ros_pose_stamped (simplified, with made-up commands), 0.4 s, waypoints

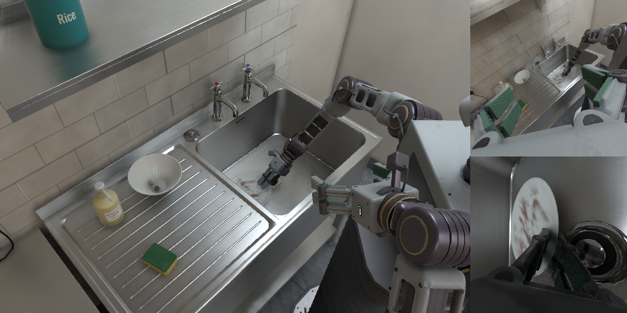R 392 -568 27, 61 35 -71, -62 -36 -70, 11. L 320 64 859, 24 -80 -55, -96 -28 -1, 112. Camera 523 494 1414, 0 -66 -75, -100 -1 1
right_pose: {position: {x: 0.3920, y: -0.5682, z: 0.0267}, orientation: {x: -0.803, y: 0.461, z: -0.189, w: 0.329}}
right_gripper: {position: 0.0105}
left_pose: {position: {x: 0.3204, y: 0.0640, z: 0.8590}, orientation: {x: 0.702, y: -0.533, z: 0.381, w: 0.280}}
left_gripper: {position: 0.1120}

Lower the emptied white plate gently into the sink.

right_pose: {position: {x: 0.3828, y: -0.5739, z: 0.0291}, orientation: {x: -0.804, y: 0.468, z: -0.185, w: 0.317}}
right_gripper: {position: 0.0219}
left_pose: {position: {x: 0.3214, y: 0.0638, z: 0.8588}, orientation: {x: 0.702, y: -0.533, z: 0.381, w: 0.280}}
